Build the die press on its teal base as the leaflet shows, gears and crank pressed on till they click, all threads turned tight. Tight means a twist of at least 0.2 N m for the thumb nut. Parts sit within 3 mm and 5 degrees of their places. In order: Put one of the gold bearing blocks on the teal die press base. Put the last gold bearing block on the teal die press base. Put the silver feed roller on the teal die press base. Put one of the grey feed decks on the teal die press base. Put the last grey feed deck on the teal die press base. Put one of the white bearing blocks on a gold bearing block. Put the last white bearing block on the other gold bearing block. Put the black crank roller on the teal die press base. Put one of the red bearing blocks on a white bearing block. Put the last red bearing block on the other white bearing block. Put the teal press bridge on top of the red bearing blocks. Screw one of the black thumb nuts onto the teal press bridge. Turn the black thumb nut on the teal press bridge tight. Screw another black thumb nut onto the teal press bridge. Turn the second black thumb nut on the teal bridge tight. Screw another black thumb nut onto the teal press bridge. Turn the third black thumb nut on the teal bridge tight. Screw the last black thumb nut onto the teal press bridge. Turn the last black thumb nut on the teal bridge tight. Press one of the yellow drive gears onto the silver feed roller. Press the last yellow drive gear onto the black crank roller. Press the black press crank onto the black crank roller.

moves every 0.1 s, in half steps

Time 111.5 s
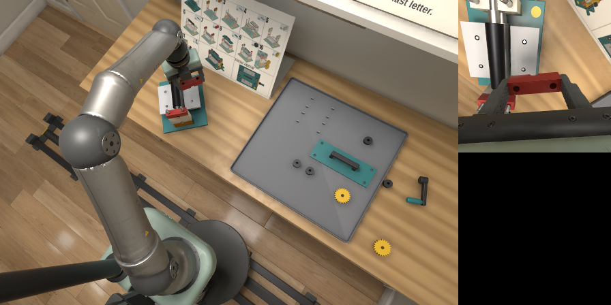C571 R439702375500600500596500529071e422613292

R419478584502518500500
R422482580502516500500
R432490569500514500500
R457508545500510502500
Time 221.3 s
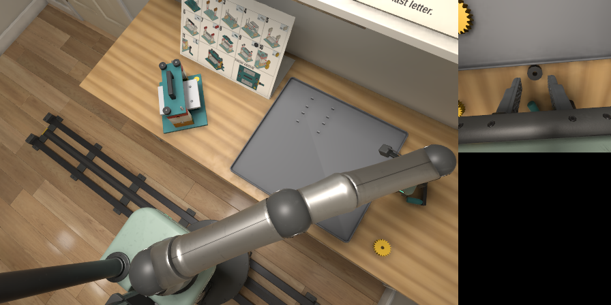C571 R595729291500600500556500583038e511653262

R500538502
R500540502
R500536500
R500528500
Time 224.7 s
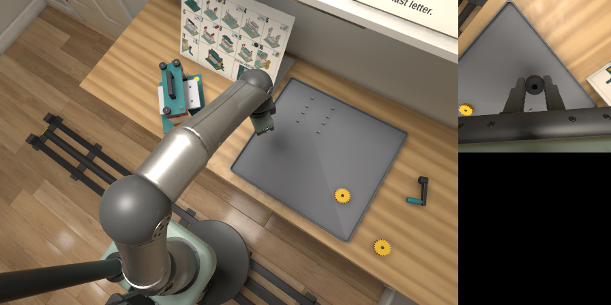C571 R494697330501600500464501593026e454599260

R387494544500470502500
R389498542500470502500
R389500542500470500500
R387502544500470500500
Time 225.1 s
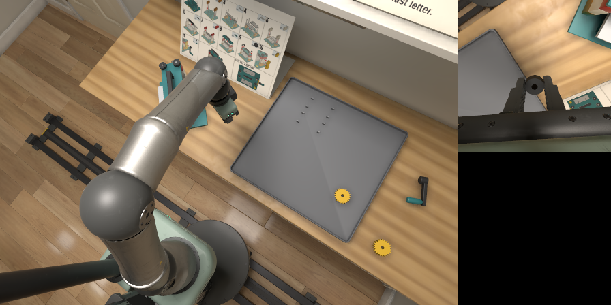C571 R469697340501600500443500582026e448597261

R387504544500470500500
R389504542500470500500
R389504542500470502500e476508530
R394508541500472502500
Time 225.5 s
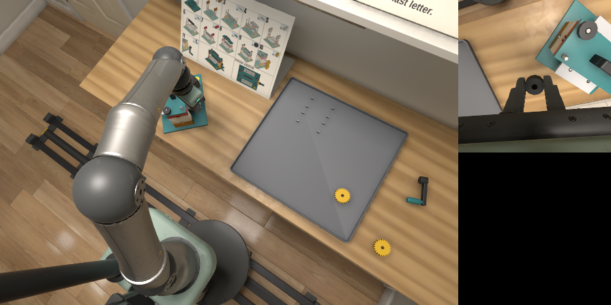C571 R444698349500600500426500567026e443599267

R408514536500476500500
R443522521502486500500
R476528510502494502500
R496520501500498502500
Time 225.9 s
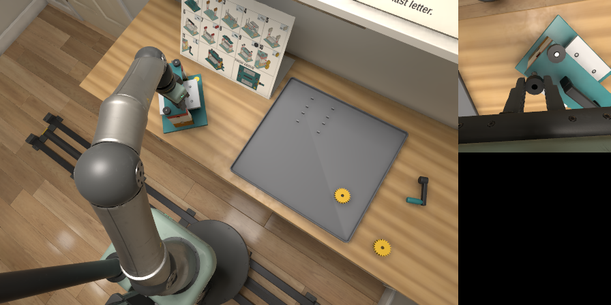C571 R433703353500600500420500560026e441601274

hold
hold
hold
R500500500500486500500
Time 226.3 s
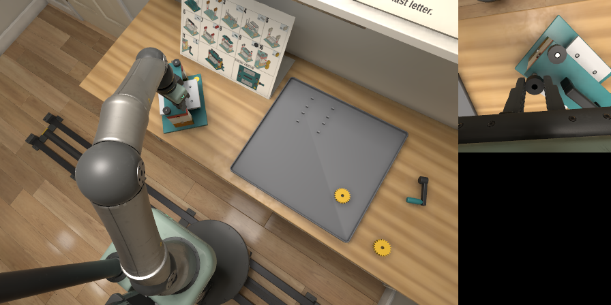C571 R433703353500600500419500558026e441602274

R500500500500474500500
R500500502500470500500
R500500502500472500500
R500508500500484500500
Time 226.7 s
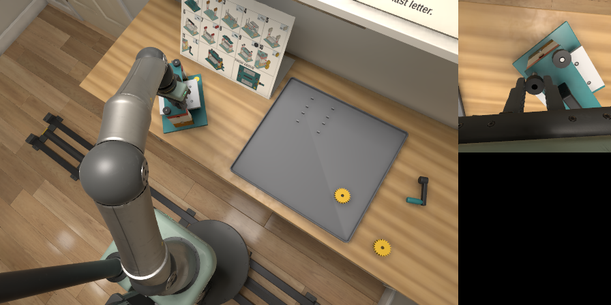C571 R433703354500600500408500540026e442602274

R500518498500494500500
R500522500
R500520500
R500510500
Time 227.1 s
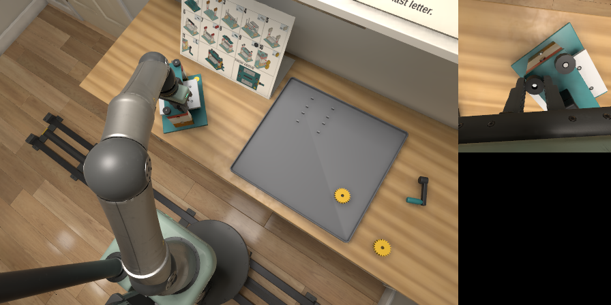C571 R433707353500600500408500539026e443603276

hold
hold
R500500502500548500500
R500500502500598500500
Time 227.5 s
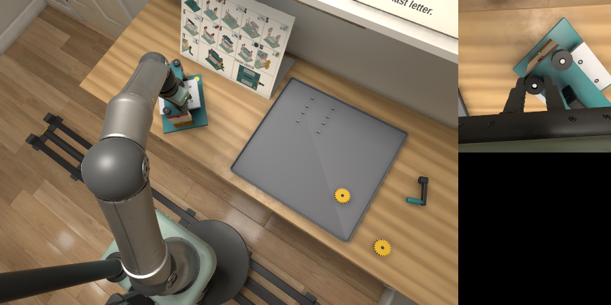C571 R433707353500600500421500561026e442603276

R500500502500612500500
R500500502500614500500
R500500502500614500500
R500500502500614500500
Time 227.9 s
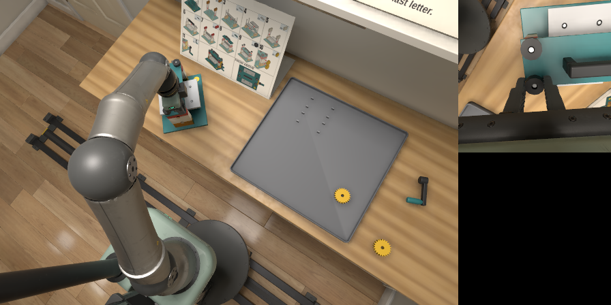C571 R433707353500600500495500600026e437602276

R500500502500614500500
R500500502500614500500
R500500502500614500500
R500500502500614500500
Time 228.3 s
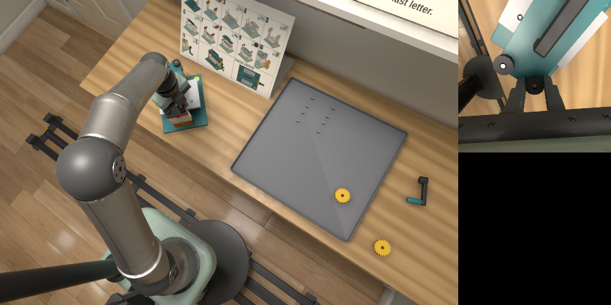C571 R433708353500600500573500568026e432602276

R500500502500614500500e469500501
R500500502500614500500
R500500502500614500500
R500500502500614500500
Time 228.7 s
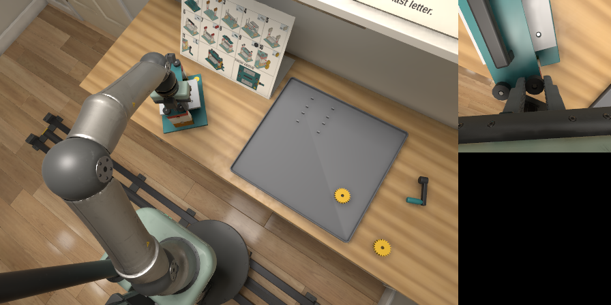C571 R433708353500600500599500487026e427602276

R500500502500614500500
R502500502500614500500
R502500502500614500500
R502500502500614498500
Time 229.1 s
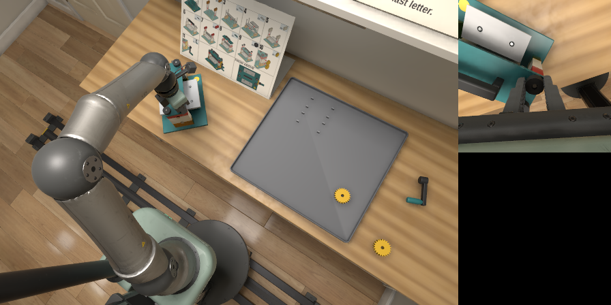C571 R433708353500600500554500416026e422602277

R500500502500614500500
R500500502500614500500
R502500502500614500500
R502500502500614500500
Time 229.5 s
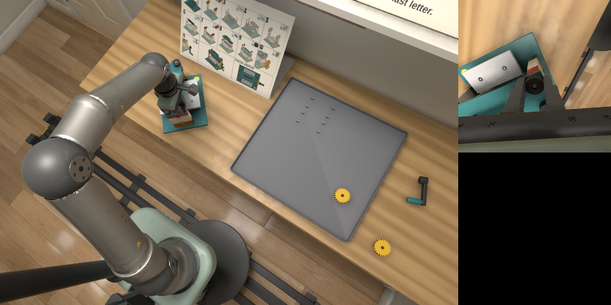C571 R433708353500600500470500405026e417603277

R502500502500614498500
R502500502500606500500e466508506
R502500502500566500500
R502500502500514498510
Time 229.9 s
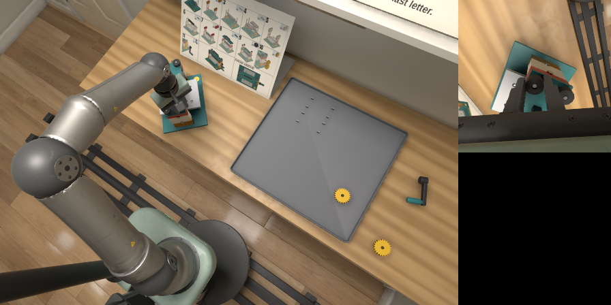C571 R433708353500600500421500439028e411604278

R502500502500454500500
R500502500500408500500
R500500500500390500500
R498500500500388500500
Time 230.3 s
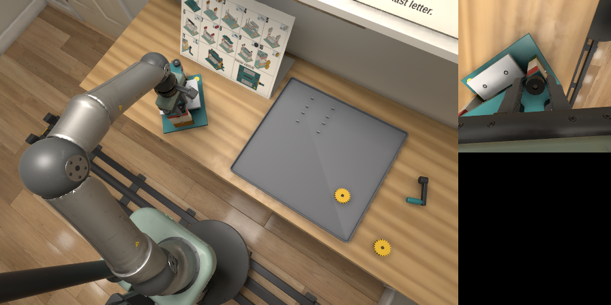C571 R433708354500600500477500403036e415603278

R500500500500388500500
R500500498500388500500
R500500500500386500500
R500500500500388500500
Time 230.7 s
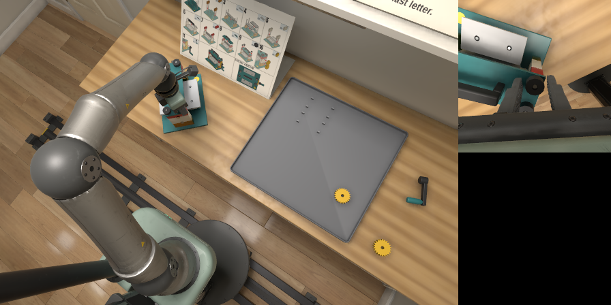C571 R433708354500600501560500420036e421602277

R500500500500388500500
R500500500498386500500
R500500500498388500500
R500500500500388500500
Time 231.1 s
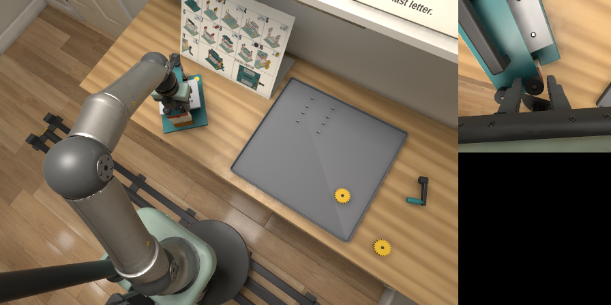C571 R433708353500600500600500494036e427602277

R500500500502386500500
R500500500500388500500e514500499
R500500500500388500500
R500500500500388500500
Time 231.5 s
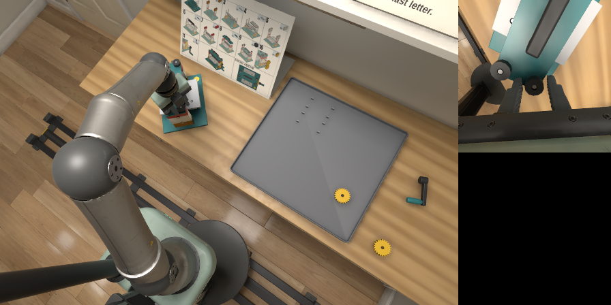C571 R433708354500600500568500573036e431602276

R502500500500388500500
R500500500500386500500
R500500500500386500500
R500500500500388500500
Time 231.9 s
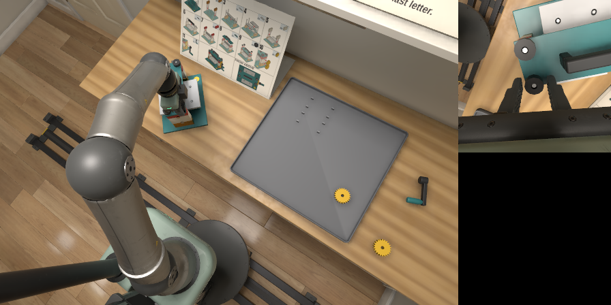C571 R433708353500600500488500599036e436602276

R500500500500388500500
R500500500500388500500
R500500500500388500500
R500500500500394500500
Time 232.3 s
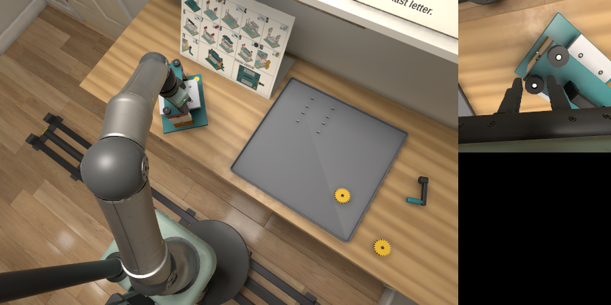C571 R433708353500600500417500556036e442603276

R500500500500436500500
R500500500500480500500
hold
R500500500500500500500
R500500500500500500483
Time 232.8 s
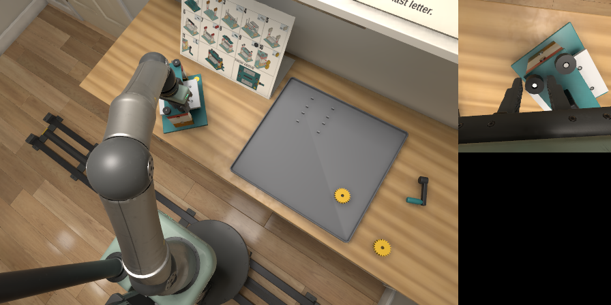C571 R433708354500600500408500539036e444603276

hold
hold
hold
R500500500500508500500
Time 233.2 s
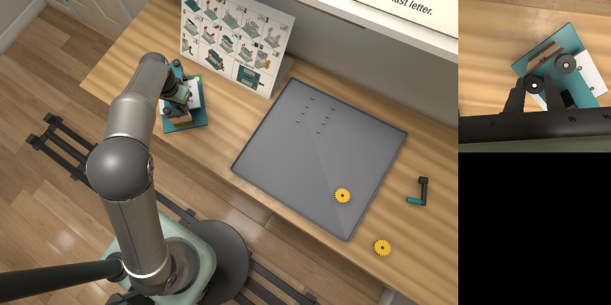C571 R433708353500600500408500539026e444603276

R500500500500548500500
R500500500500592500490e471496498
R500500500500610500500
R500500500500612500500
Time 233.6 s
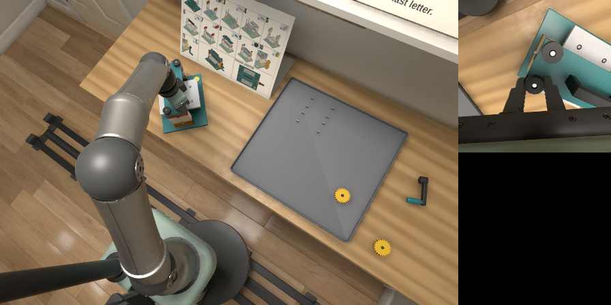C571 R433708353500600500445500583026e439603276

R500500500500612500500
R500500500500614500500
R500500502500614500500
R500500502500612500500
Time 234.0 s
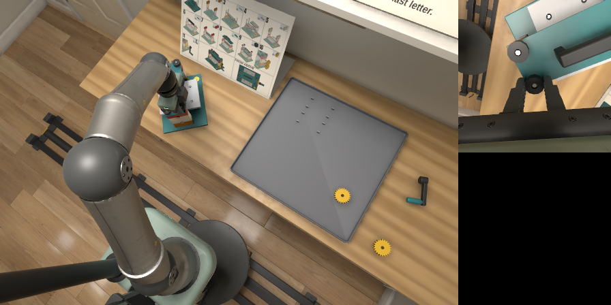C571 R433708353500600500528500596026e434602276

R500500502500612500500
R500500502500614500500
R500500502500614498500
R500500502500612498500
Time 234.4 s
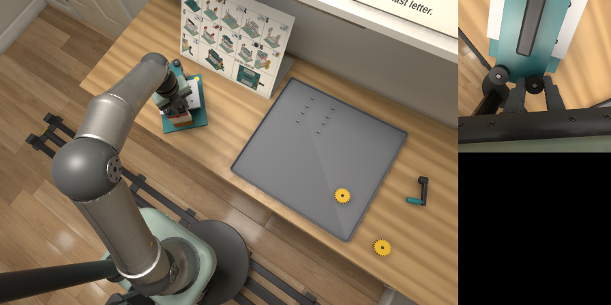C571 R433708353500600500592500540026e430602276

R501500504502612500500
R501500504502614500500
R501500504502614500500e470500503
R501500504502612500500
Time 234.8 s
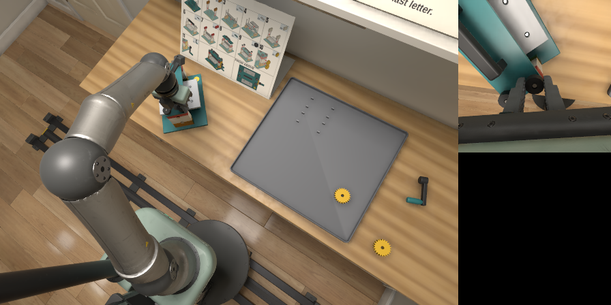C571 R433708353500600500589500455026e424602277

R503502503500612498500
R503502503500614498500
R503500503502614498500
R502500502502612498500
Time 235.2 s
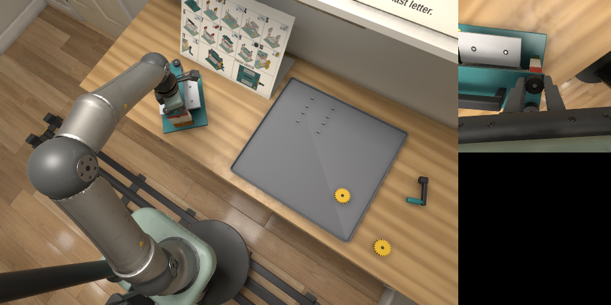C571 R433708353500600500524500403026e419603277

R502500502500612500500
R502502502500614500500
R502502502500614498500
R502500502500604498500
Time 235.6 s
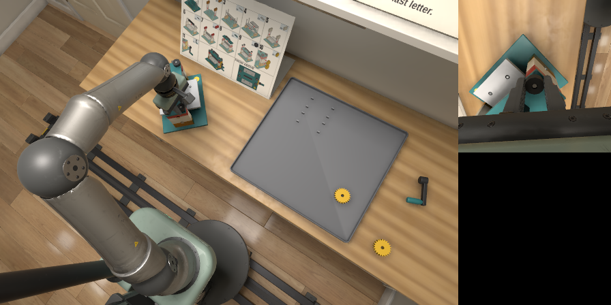C571 R433708353500600500441500420026e413604278

R502500502500564498500
R502500500500514500510
R502500500500456500509
R502502500500408500500
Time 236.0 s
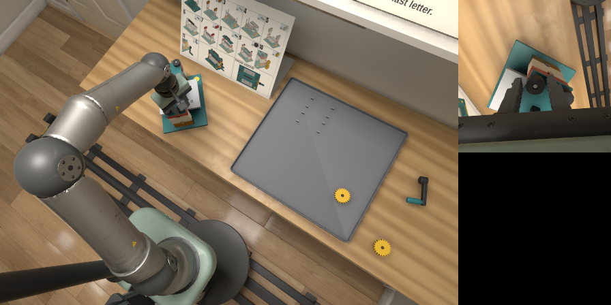C571 R433708353500600500430500428035e413604278

R500502500500388500500
R500500500500386500500
R500498500500388500500
R500500500500388500500e518498498
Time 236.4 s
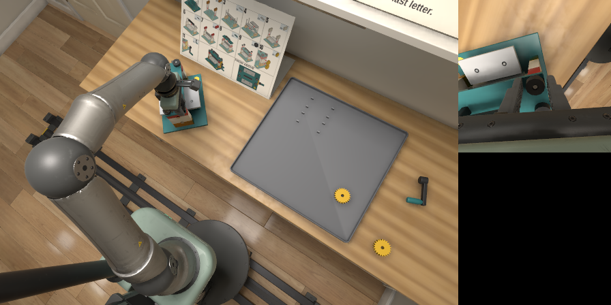C571 R433708353500600500509500400035e419603277

R500500500500386500500
R500500500500386500500
R500500500500388500500
R500500500500388500500
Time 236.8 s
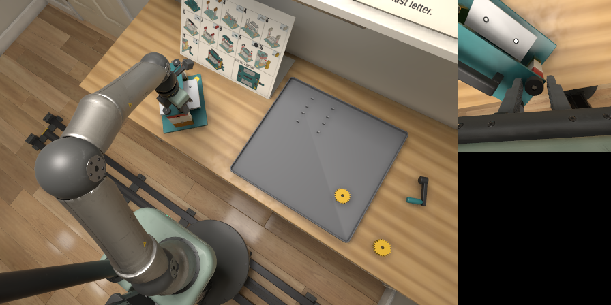C571 R433708353500600500583500444035e424602277

R500500500500388500500
R500500500500388500500
R500500500500388500500
R500500500500388500500
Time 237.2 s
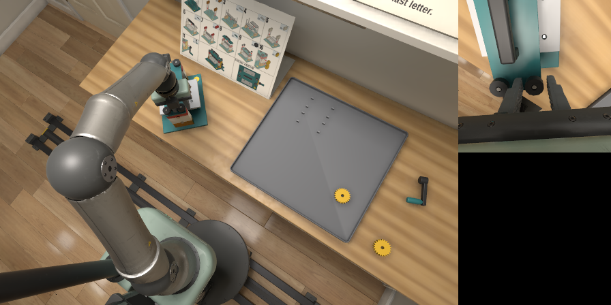C571 R433708354500600500596500527035e429602276

R500500500500386500500
R500500500500386498500
R500500500500388500500
R500500500500388500500e516502500
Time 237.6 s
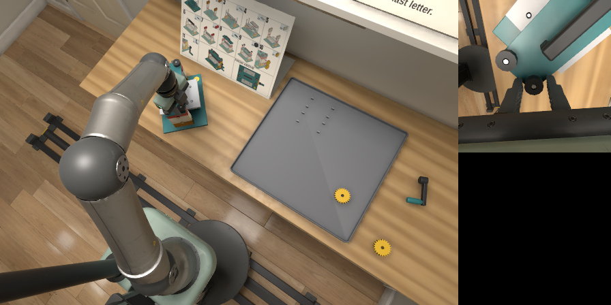C571 R433708354500600500541500591035e434602276

R500500500500388500500
R498500498500386500500
R502500500500388500500
R500500500500388500500
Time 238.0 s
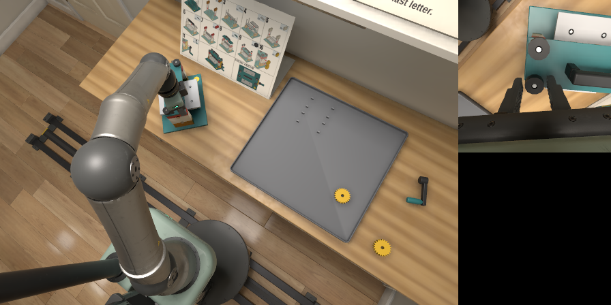C571 R433708353500600500457500590035e439603276

R500500500500388500500
R500500500500396500500
R500500500500436500500
R500500500500478500500
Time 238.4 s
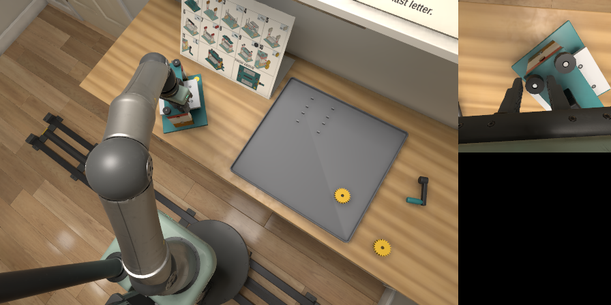C571 R433708353500600500409500540035e444603276

hold
hold
R500500500500500500484
hold
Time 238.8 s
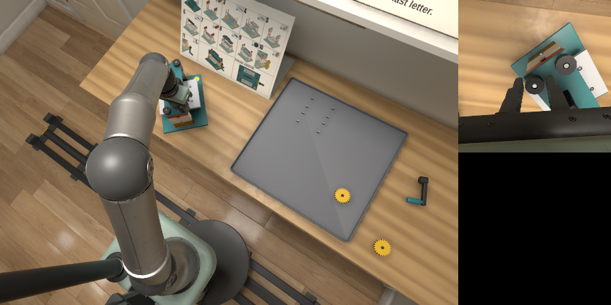C571 R433708353500600500408500538025e444603276

hold
hold
R500500500500510500500
R500502500500550500492
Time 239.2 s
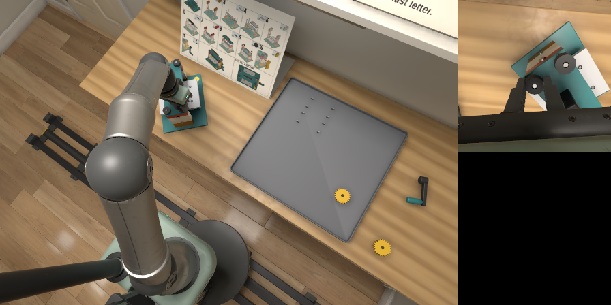C571 R433708353500600500411500546024e443603276

R500502500500592500500
R500502500500610500500
R500502500500612500500
R500502500500612500500
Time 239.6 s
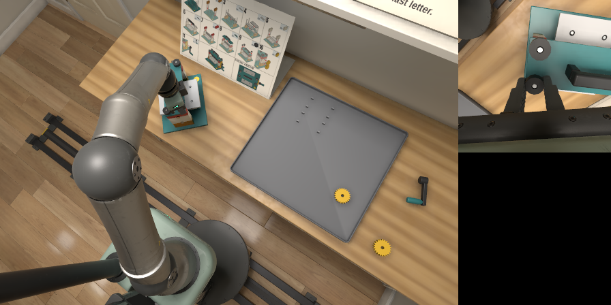C571 R433708353500600500474500597024e439603276

R500502502500612500500
R500502502500612500500e469498501
R500502502500614500500
R500502502500614500500
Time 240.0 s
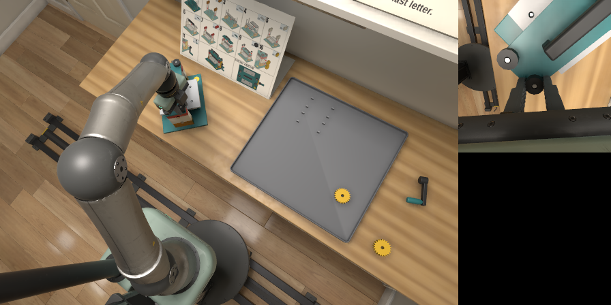C571 R433708353500600500558500582024e433602276

R500502502500612500500
R500502502500612500500
R500502502500614500500
R500502502500614500500
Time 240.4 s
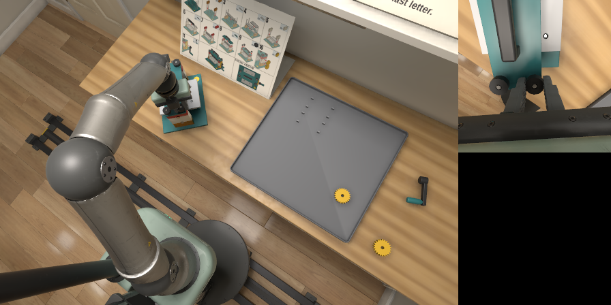C571 R433708353500600500600500508024e428602276

R500502502500612500500
R500502502500612500500
R500502502500614500500
R502502502500614500500
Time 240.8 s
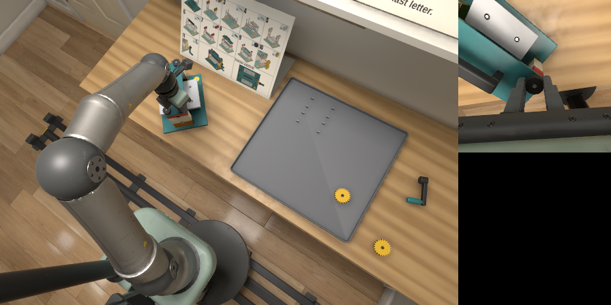C571 R433708353500600500570500429024e423602277

R502502502500612500500
R502502502500612500500
R502502502500614500500e468504505
R502502502500614500500
